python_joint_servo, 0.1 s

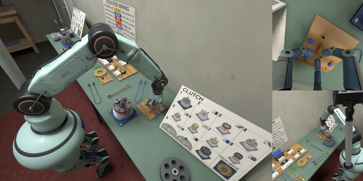R joints 21 47 87 4 40 -112, 512 -206 34, 0 0 -100, 3 100 0, 24, tips 0 -20 132, 18 10 132, -17 10 132. Torso joints 289. Base. Camera 109 -535 736, 41 55 -73, 79 -61 -2
arm.servo_j([0.369, 0.822, 1.519, 0.076, 0.691, -1.963])
arm.gripper.move(0.024)
arm.move_thumb(0.000, -0.020, 0.132)
arm.move_index(0.018, 0.010, 0.132)
arm.move_middle(-0.017, 0.010, 0.132)
torso.move(0.289)
base.move(0.000, 0.000, 0.000)

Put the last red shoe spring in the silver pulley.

arm.servo_j([0.369, 0.823, 1.516, 0.076, 0.696, -1.965])
